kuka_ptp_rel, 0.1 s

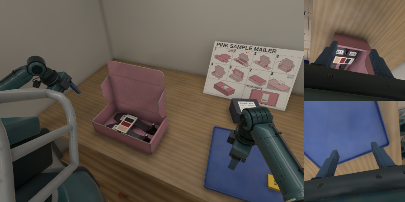R joints 114 66 -103 98 100 -93 -50, 460 -360 117, 7 3 -100, -99 15 -7, 70. L joints 121 78 -95 111 104 -90 -45, 425 348 185, 31 -18 -93, 94 20 27, 70. Torso joints 301. Base. Camera 22 -297 695, 66 38 -64, 45 -89 -6

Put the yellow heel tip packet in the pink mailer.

R: PTP_REL {A1 -0.24, A2 0.47, A3 -0.71, A4 -4.89, A5 -0.42, A6 -0.57, A7 -7.61}
L: PTP_REL {A1 0.01, A2 0.05, A3 0.01, A4 0.06, A5 -0.01, A6 0.00, A7 0.01}
